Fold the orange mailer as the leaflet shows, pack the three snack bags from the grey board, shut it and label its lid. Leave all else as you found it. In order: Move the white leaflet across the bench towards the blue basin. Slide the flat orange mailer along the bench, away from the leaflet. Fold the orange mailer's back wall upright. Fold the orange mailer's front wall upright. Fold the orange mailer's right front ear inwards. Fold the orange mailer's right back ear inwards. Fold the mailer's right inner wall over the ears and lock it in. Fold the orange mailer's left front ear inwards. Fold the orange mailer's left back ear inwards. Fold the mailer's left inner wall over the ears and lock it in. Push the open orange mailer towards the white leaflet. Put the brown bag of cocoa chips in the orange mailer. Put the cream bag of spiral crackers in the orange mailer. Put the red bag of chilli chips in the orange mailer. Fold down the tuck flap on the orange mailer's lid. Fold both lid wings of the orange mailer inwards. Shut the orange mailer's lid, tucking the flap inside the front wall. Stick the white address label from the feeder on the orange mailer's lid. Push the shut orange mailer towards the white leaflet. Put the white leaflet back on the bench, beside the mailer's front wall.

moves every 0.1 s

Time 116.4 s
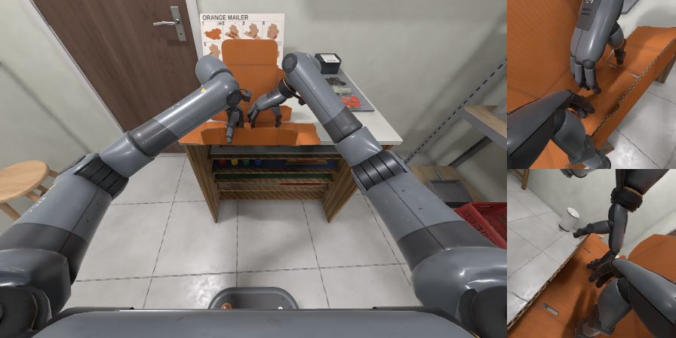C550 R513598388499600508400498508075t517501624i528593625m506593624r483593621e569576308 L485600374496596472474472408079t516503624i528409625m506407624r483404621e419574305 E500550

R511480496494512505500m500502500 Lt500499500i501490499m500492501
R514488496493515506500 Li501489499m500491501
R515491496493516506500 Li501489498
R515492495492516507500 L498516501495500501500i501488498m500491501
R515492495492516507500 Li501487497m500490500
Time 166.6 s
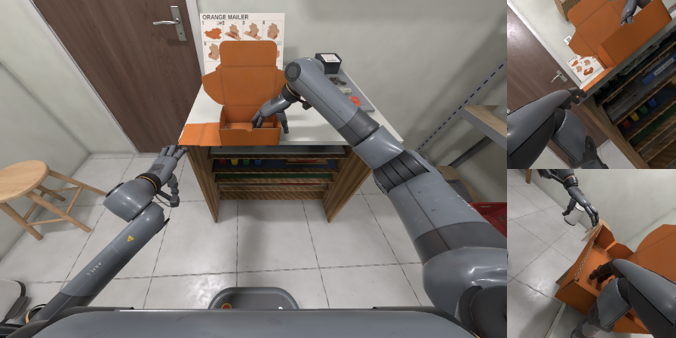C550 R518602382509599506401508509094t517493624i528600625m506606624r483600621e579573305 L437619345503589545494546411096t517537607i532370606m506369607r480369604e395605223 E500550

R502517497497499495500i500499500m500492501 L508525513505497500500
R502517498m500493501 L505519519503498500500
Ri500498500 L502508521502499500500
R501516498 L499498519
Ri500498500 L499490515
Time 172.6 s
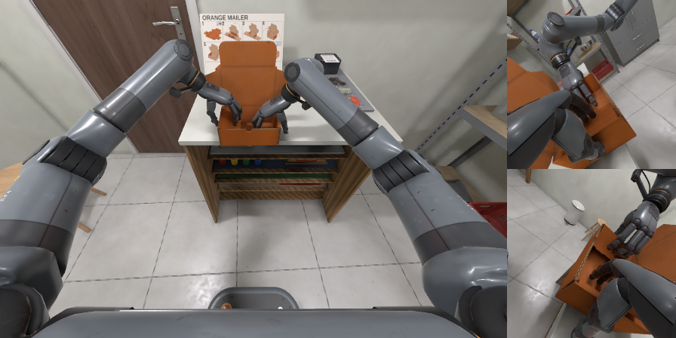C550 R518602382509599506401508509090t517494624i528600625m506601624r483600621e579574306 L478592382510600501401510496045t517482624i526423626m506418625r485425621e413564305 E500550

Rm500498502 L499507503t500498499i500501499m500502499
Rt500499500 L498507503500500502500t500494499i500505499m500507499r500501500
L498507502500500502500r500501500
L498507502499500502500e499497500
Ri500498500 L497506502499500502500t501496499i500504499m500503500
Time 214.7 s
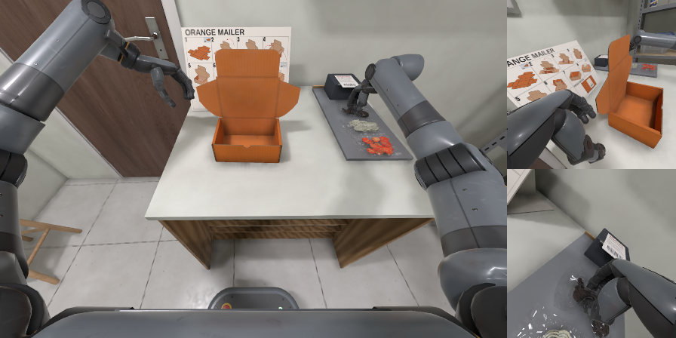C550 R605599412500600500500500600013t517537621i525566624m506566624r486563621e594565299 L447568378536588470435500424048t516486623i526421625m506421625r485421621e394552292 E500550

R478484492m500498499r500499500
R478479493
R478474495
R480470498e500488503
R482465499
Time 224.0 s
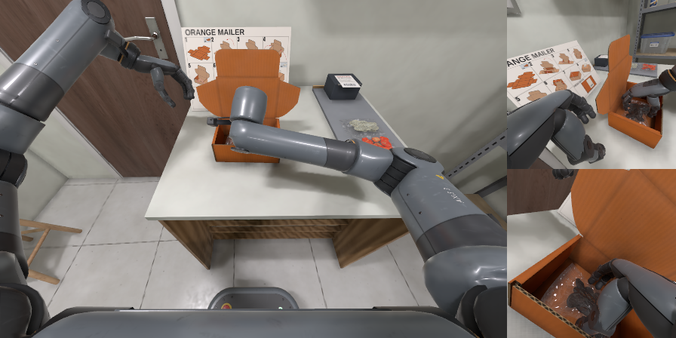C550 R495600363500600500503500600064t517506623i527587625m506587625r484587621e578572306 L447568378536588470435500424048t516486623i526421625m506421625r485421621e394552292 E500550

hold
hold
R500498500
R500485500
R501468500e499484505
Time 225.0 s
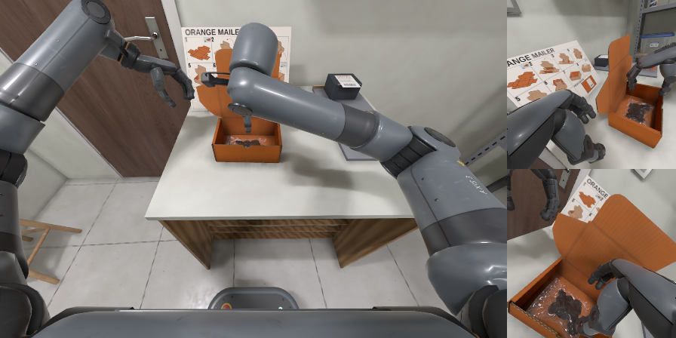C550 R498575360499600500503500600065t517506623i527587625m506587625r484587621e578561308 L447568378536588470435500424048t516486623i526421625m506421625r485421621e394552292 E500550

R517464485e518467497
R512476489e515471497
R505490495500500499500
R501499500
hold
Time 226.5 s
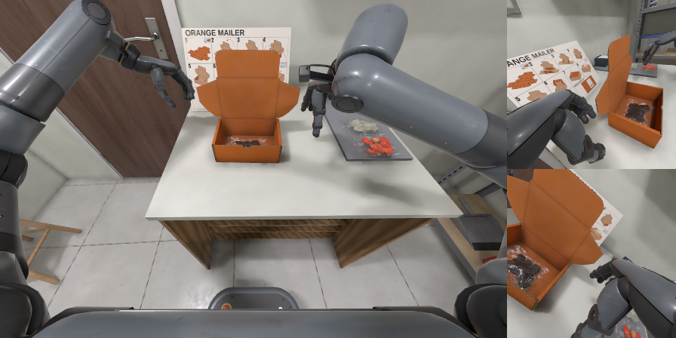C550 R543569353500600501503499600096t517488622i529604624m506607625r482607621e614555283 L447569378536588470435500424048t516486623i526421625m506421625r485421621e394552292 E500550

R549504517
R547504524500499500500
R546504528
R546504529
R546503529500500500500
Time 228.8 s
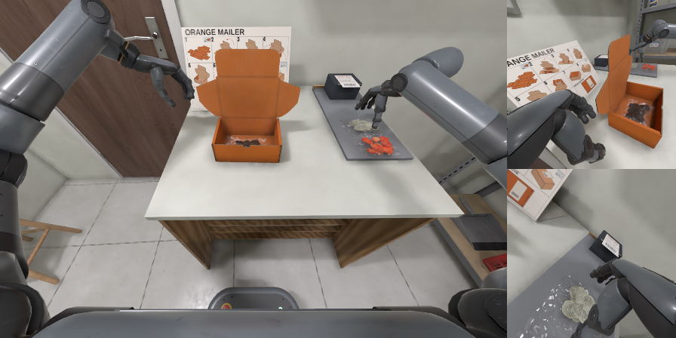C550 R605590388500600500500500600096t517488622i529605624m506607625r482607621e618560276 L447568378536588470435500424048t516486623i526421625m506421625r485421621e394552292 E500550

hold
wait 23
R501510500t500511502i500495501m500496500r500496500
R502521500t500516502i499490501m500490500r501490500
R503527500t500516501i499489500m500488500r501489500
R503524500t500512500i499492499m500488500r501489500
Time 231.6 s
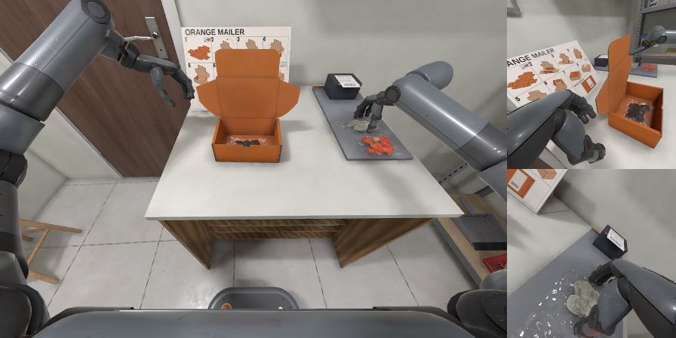C550 R606599388500600500500500600074t517504624i528593625m506596625r483596621e618563275 L447568378536588470435500424048t516486623i526421625m506421625r485421621e394552292 E500550

R501514499t500511500i499492499m500488500r501489500
R500505499t500514500i499489500m500488500r501489500
Rt500516500i499488500m500488500r501489500
Ri499488500m500488500r501489500
Rt500498500i499488500m500488500r501488500
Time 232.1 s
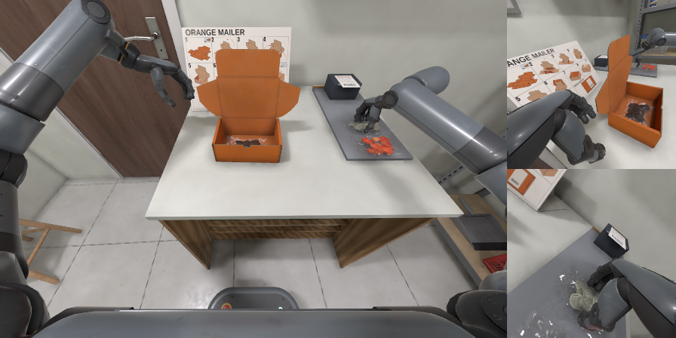C550 R606600388500600501499499600049t516516624i527581625m506582625r484582621e618564275 L447568378536588470435500424048t516486623i526421625m506421625r485421621e394552292 E500550

Ri499488500m500488500r501488499
Ri499488500m500487500r501487499
Rt501499500i499486500m500487500r501487499
Rt501505500i500496499m500499499r500495500
R502505498t501513499i500494498m500499499r500496500
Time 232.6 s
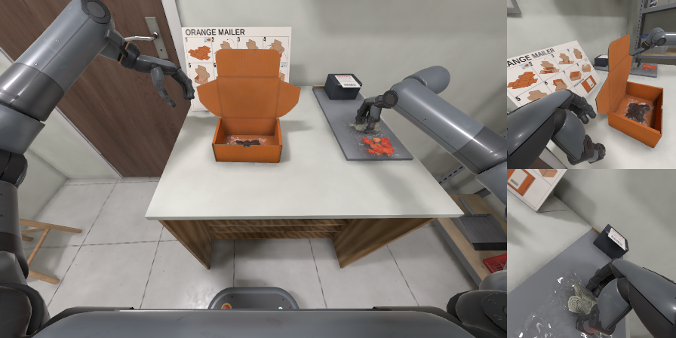C550 R606599389500600501499499600043t517509624i525568626m506568625r486566621e618564275 L447568378536588470435500424048t516486623i526421625m506421625r485421621e394552292 E500550

Rt501519498i499493497m500498498r500497500
R501504498t501517498i499491498 L501500501
Rt501514498i499491498m500495499r500496499
R500504499t501511498i499492498m500494499r500495499 L500500500
Rt500510499i499493499
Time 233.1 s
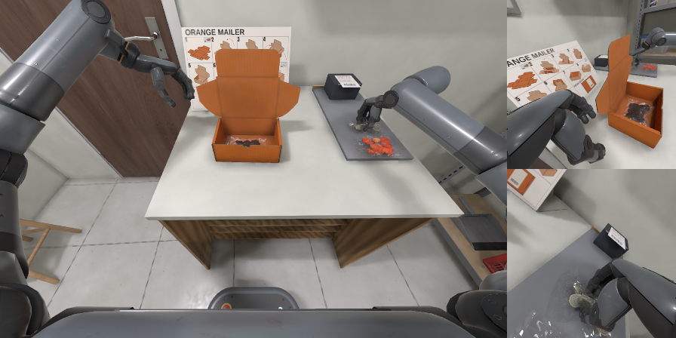C550 R606600388500600501499499600024t518523623i525563624m506565624r486562621e618564275 L447568378536588470435500424048t516486623i526421625m506421625r485421621e394552292 E500550

Rt500509499i499493499m500495500r500495500
Rt500509499i499493499m500495500r500496500
Rt501510498i499493498m500494499r500495500
Rt501510498i499493499m500494499r500495500
Rt501510498i499493499m500495499r500495499
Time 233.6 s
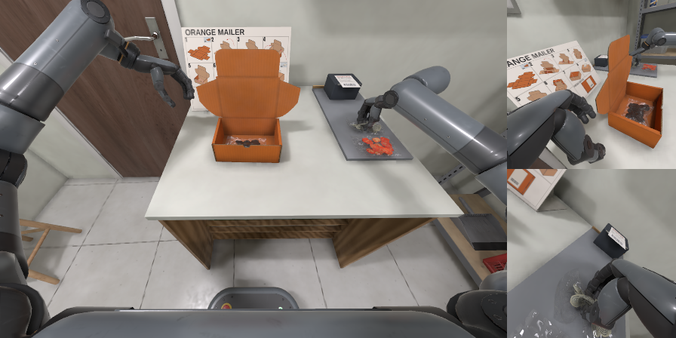C550 R606600388500600501500499600016t517527623i524558624m506560624r487557622e618564275 L446568378536588470435500424048t516486623i526421625m506421625r485421621e394552292 E500550

R500503500t501510498m500495499
R500503500t501511498i499493498m500495499r500496499
Rm500495499r500496500
R498501499t500510498i499494498
R487494500t500508498m500496499r500496500
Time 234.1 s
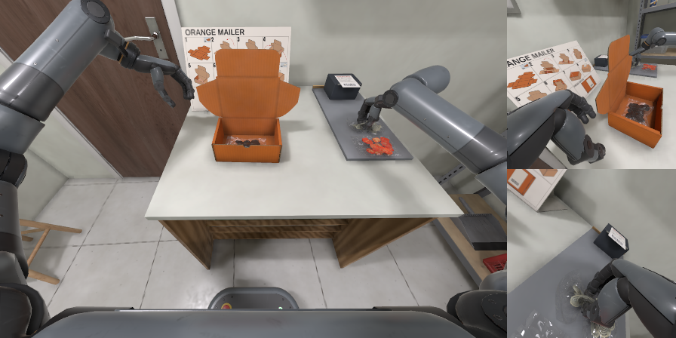C550 R605599388500600500500500600009t517530623i524555624m506557624r487554622e618564275 L446568378536588470435500424048t516486623i526421625m506421625r485421621e394552292 E500550

R476485500t500505499i500496499
R471474501t500503500i500497500m500498500
R471465501t500502500i500498500r500497499
R473458500m500498500
R478456500t500504499i500497499m500497499r500497499
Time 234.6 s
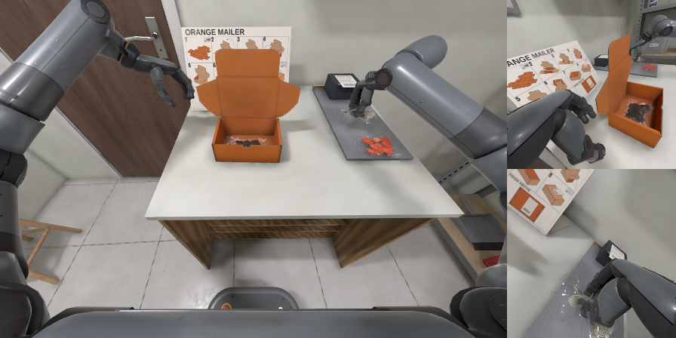C550 R590582388500600500500500600012t517527624i524555625m506556625r487551622e616560279 L446568378536588470435500424048t516486623i526421625m506421625r485421621e394552292 E500550

R487470500t500503499
R495489500i500497500
Rm500498500
Rt500504500
Rr500498500
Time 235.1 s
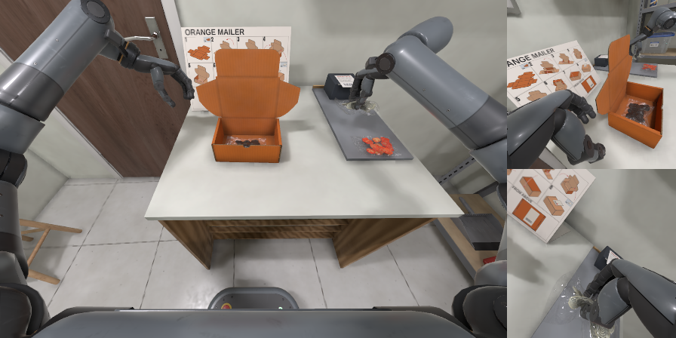C550 R588577388500600500500500600013t517526624i524555625m506555625r487550621e614558282 L446568378536588470435500424048t516486623i526421625m506421625r485421621e394552292 E500550

Rr500497500
Rt500505499i500497499m500498499
Rt500506499
hold
hold
R485496485t500505499e506494493
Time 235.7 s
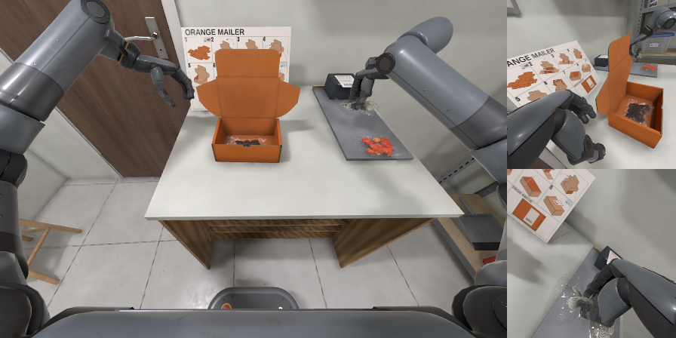C550 R588578388500600500500500600012t517526624i524554625m506554625r487549622e614558282 L446568378536588470435500424048t516486623i526421625m506421625r485421621e394552292 E500550

R469491470500501500500
R463489463
R463489463500501500500
R463490464
R462491465499502500500
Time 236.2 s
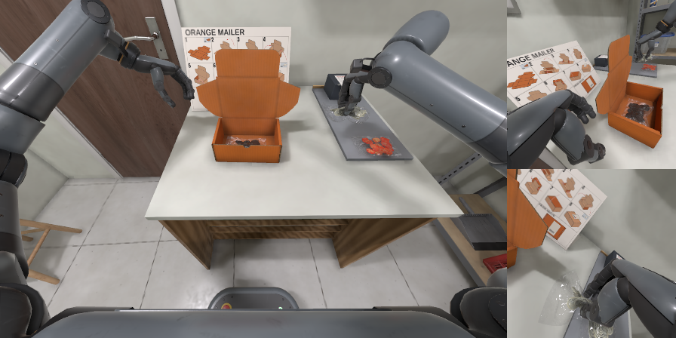C550 R570573371500600501501499600012t517526624i524554625m506555625r487549622e619555275 L446568378536588470435500424048t516486623i526421625m506421625r485421621e394552292 E500550

R461491467
R460491472
R457494480
R453497487
R450500495
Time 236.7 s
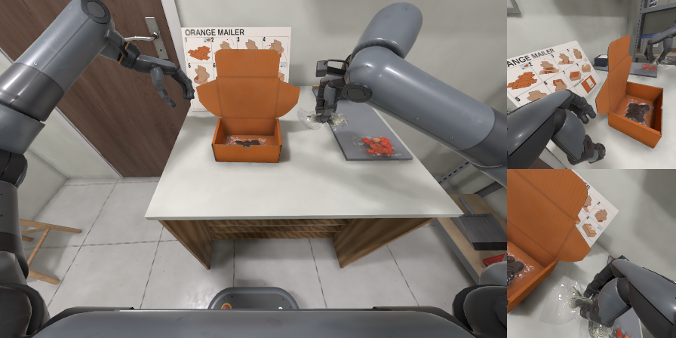C550 R547569358500600500503500600012t517526624i524554625m506555625r487549622e614556282 L446568378536588470435500424048t516486623i526421625m506421625r485421621e394552292 E500550

R449501500
R448502501
R448502501e466498531
R447502502
R448503502
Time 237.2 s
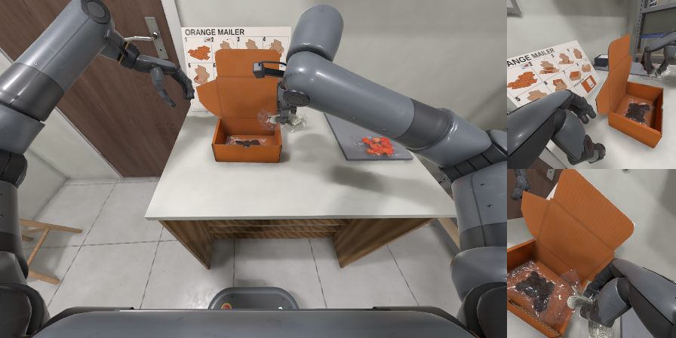C550 R522570359501600500503500600012t517526624i524554625m506555625r487549622e596556300 L446568378536588470435500424048t516486623i526421625m506421625r485421621e394552292 E500550

R452507502
R456512503
R466524504
R475534505501500501500
R484540506e492514501
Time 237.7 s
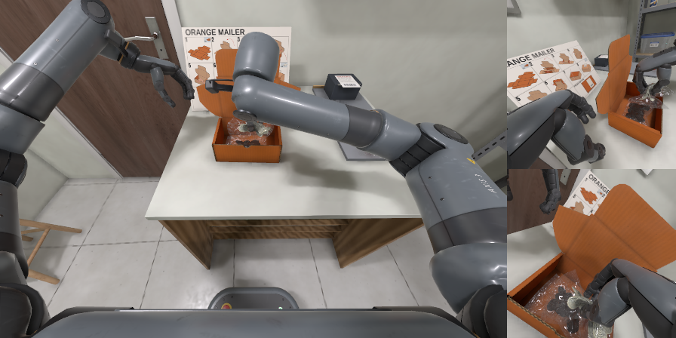C550 R498580361501600500503500600012t517526624i524554625m506555625r487549622e580560308 L447568378536588470435500424048t516486623i526421625m506421625r485421621e394552292 E500550

R490540505
R496536502
R499528501
R500516500
hold
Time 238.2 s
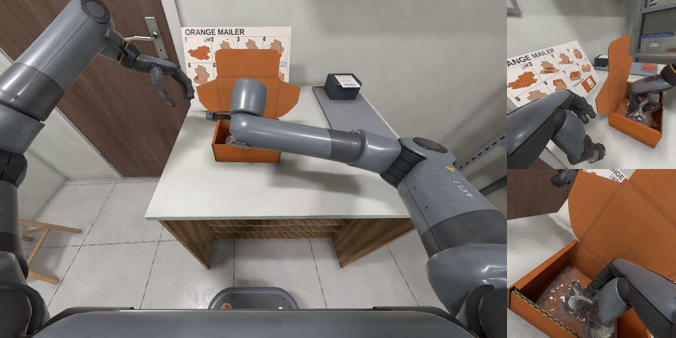C550 R495597363500600500503500600012t517526624i524554625m506554625r487549622e579566307 L446568378536588470435500424048t516486623i526421625m506421625r485421621e394552292 E500550

hold
hold
Rr500499499
Rt500499500i501506501m500506501r499509501
Rt500488500i502520501m500520501r498523502
Rt500482500i503529500m500530500r497532501
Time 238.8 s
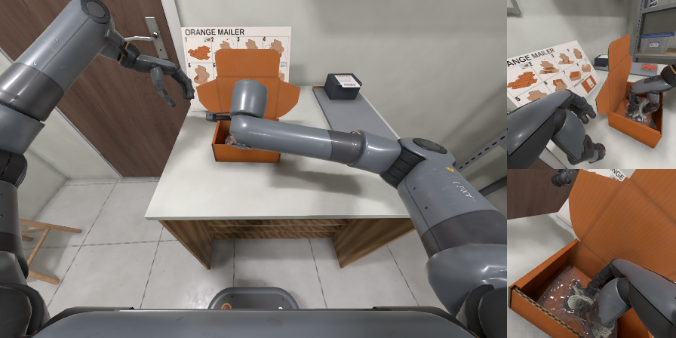C550 R495597363500600500503500600024t517522624i525563626m506563626r486559623e580566307 L446568378536588470435500424048t516486623i526421625m506421625r485421621e394552292 E500550

Rt500483499i502522498m500524498r497529498
Ri501515498m500514498r498516497
Rt500496499i501506499m500505499r499507498
hold
hold
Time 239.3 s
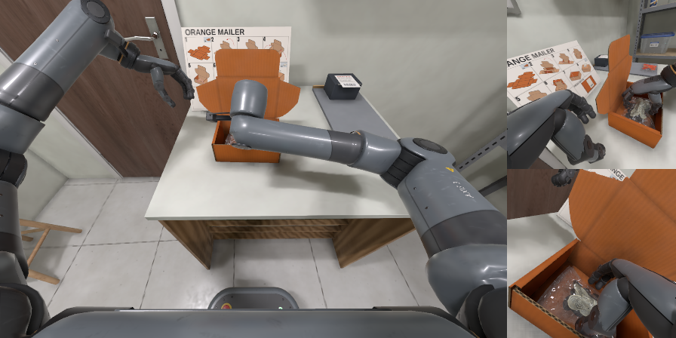C550 R495597362500600500503500600064t517506623i527587625m506587624r484587621e580566307 L446568378536588470435500424048t516486623i526421625m506421625r485421621e394552292 E500550

hold
hold
R500499500
hold
hold
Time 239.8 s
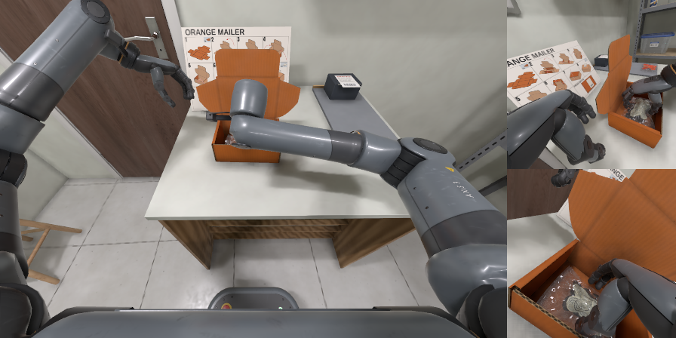C550 R495597363500600500503500600064t517506623i527587625m506587624r484587621e580566307 L446568378536588470435500424048t516486623i526421625m506421625r485421621e394552292 E500550

hold
R500499500
hold
hold
R500496500
R500478500
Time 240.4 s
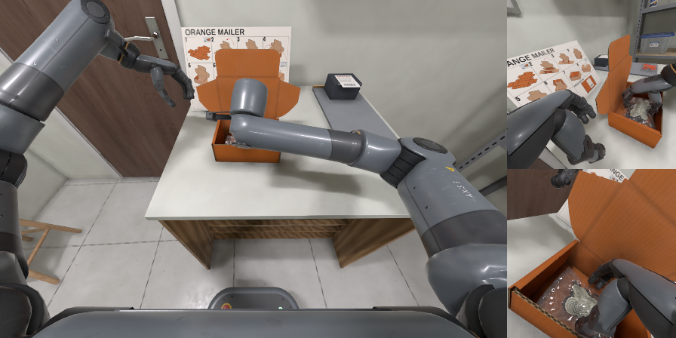C550 R495596363500600500503500600064t517506623i527587625m506587624r484587621e580566307 L446568378536588470435500424048t516486623i526421625m506421625r485421621e394552292 E500550

R501458499
R505449496e501475504
R510450491
R516453486
R520458484e513478497
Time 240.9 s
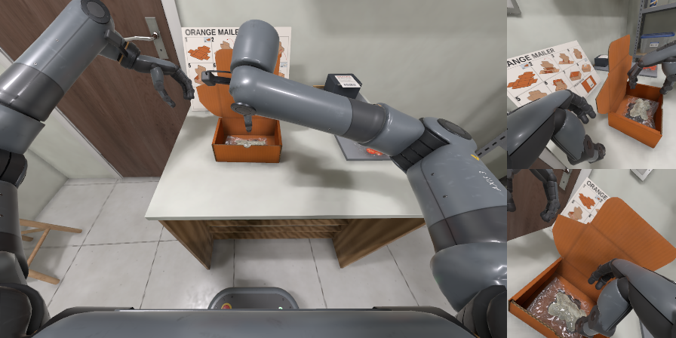C550 R499572359500600501503499600064t517506623i527587625m506587624r484587621e581556308 L446568378536588470435500424048t516486623i526421625m506421625r485421621e394552292 E500550

R513474489e510484497
R505491496e502492500
hold
hold
hold
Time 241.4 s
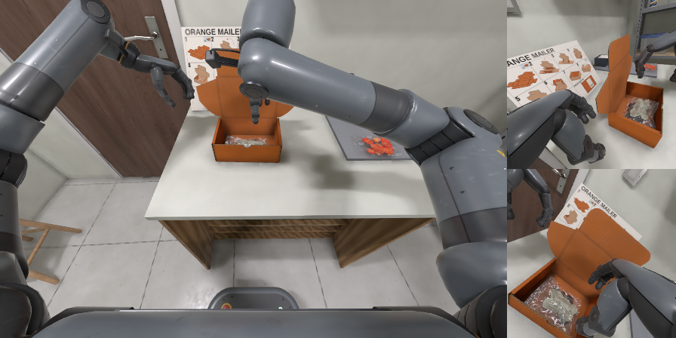C550 R503565356500600500503500600064t517506623i527587625m506587624r484587621e584551307 L447568378536588470435500424048t516486623i526421625m506421625r485421621e394552292 E500550

hold
B496500500
R500500500 B484500500
B468500500
B456500500
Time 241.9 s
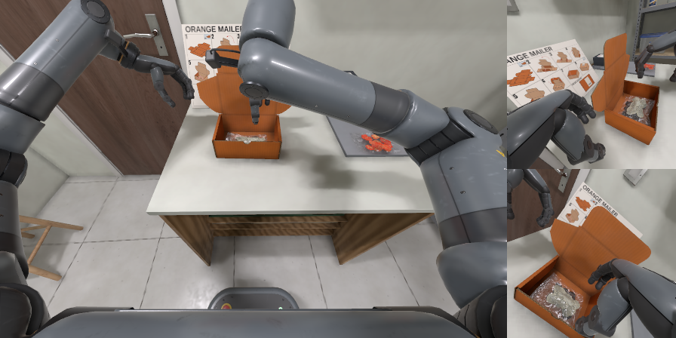C551 R503566356500600499503501600064t517506623i527587625m506587624r484587621e584551305 L446569378536588469435499424048t516486623i526421625m506421625r485421621e394552290 E500550

B449500501
B449500501
B457500501
B471500500
B487500500
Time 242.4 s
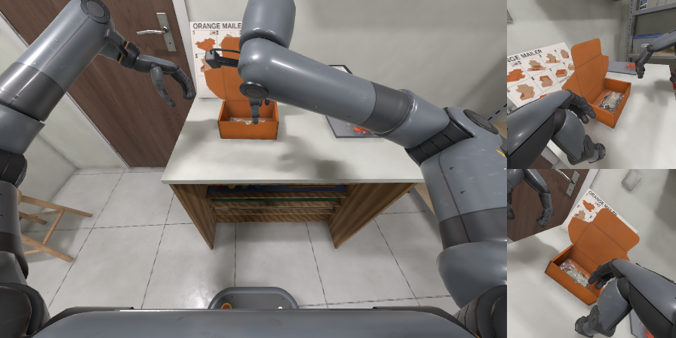C550 R503565357500600501503499600064t517506623i527587625m506587624r484587621e584551308 L446568378536589470435500424048t516486623i526421625m506421625r485421621e394552293 E500550

hold
hold
hold
hold
hold
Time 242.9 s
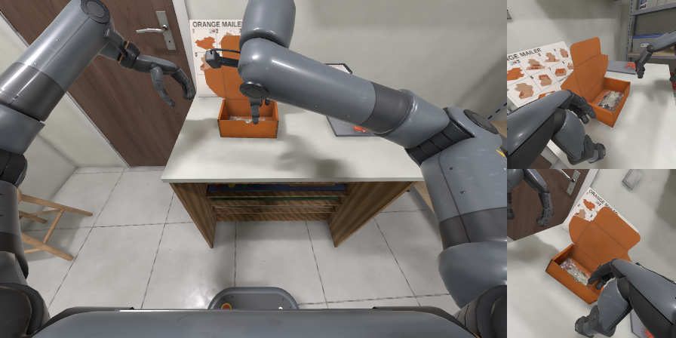C550 R503565356500600500503500600064t517506623i527587625m506587624r484587621e584551307 L446568378536588470435500424048t516486623i526421625m506421625r485421621e394552292 E500550

hold
hold
R519502512t500496500i500504500m500505500r500505500
R538504522t500490500i501510500m500510500r499510500
R548505528t500487500i501514500m500515500r499514500
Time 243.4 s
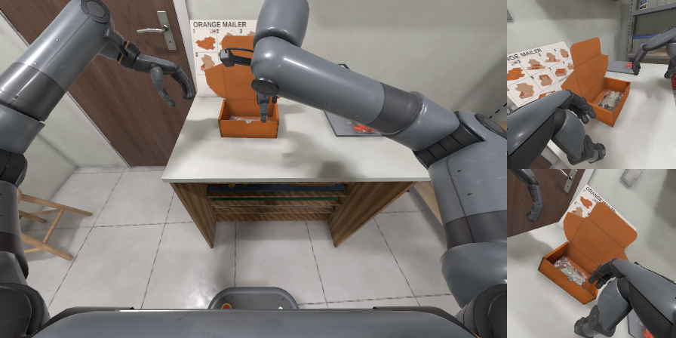C550 R508565360500600500503500600069t517504623i527589625m506590624r484590621e590552305 L447568378536588470435500424048t516486623i526421625m506421625r485421621e394552292 E500550

R548505528t500485499i501511500m500514500r499514500
R547504527i501506499
R545504526i500504499m500504500
R546505526500501500500e518497487
R547505524
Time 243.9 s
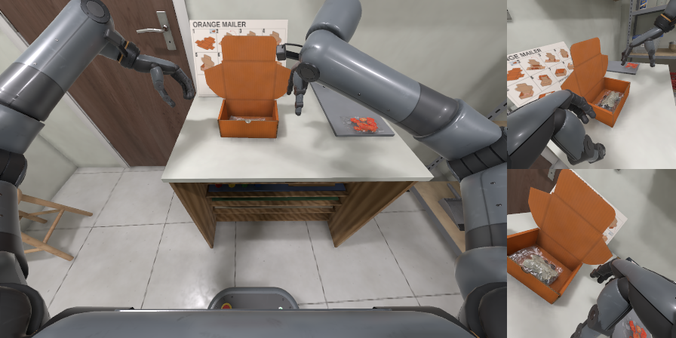C550 R536568376500600500503500600096t517488622i529606624m506606625r482606621e601553296 L446568378536588470435500424048t516486623i526421625m506421625r485421621e394552292 E500550

R549504520
R550504516
R551504513
R552504511500499499500
R553504509
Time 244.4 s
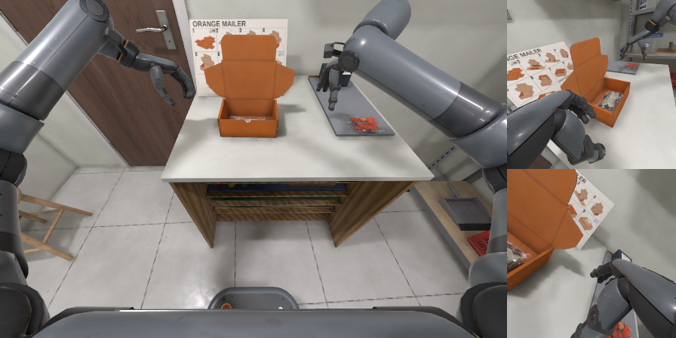C550 R563570384500600500502500600096t517488622i529606624m506606625r482606621e610553288 L446568378536588470435500424048t516486623i526421625m506421625r485421621e394552292 E500550

R552504509500499500500
R552504509e511497485
R552504509e509495487
R552504509500499500500
R551506509
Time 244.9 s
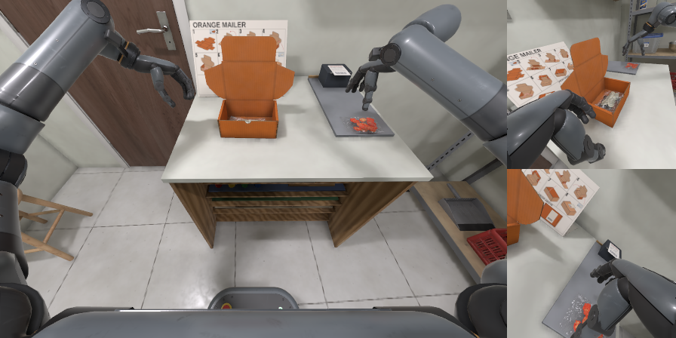C550 R591573389500600499501501600096t517488622i529606624m506606625r482606621e615552281 L446568378536588470435500424048t516486623i526421625m506421625r485421621e394552292 E500550

R543513508
R533523506
R518537503
R506543501
R501530500
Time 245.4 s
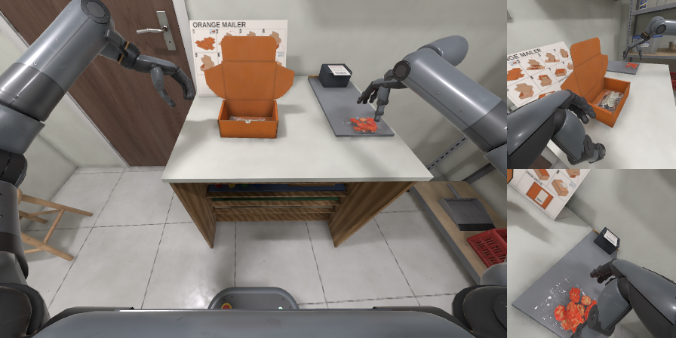C550 R606588391500600499500501600096t517488622i529606624m506606625r482606621e616557279 L446568378536588470435500424048t516486623i526421625m506421625r485421621e394552292 E500550

R500510499
R499500499
hold
hold
hold
hold
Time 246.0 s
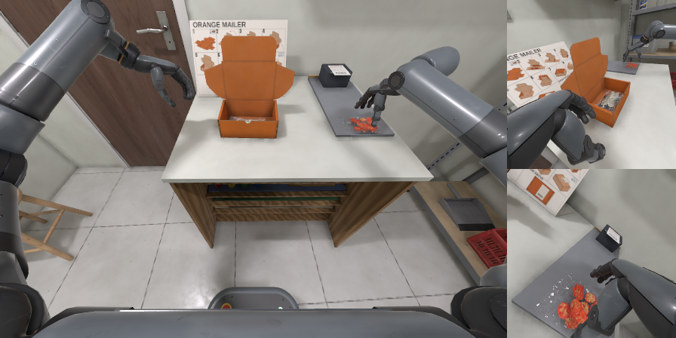C550 R606591391500600500500500600096t517488622i529606624m506606625r482606621e616558279 L446568378536588470435500424048t516486623i526421625m506421625r485421621e394552292 E500550

hold
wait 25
R501510500t500510502i500497501m500497500r500497500
R501521499t500515502i499492501m500491500r501492500
R501527498t500517501i499490501m500488500r501489500
R501524499501499500500t500512500i499489500m500488500r501489500
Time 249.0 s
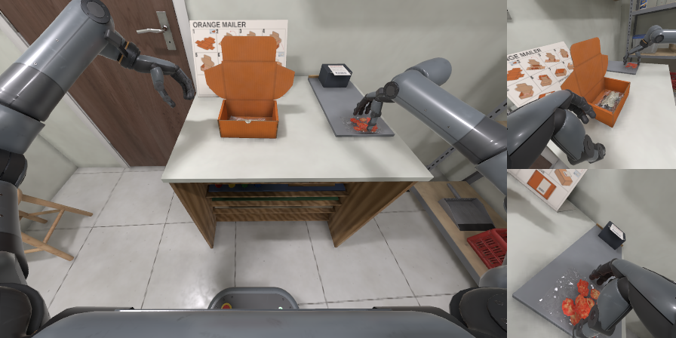C550 R606598391500600500500500600080t517502624i528597625m506598625r483598621e617561278 L446568378536588470435500424048t516486623i526421625m506421625r485421621e394552292 E500550

R501515499t500511500i499489500m500488500r501489500
Rt500513500i499489500m500488500r501489500
Rt500518500i499488500m500501500r501489500
Rt500506500i499488500r501489500
Rt501499500i499488500r501488500
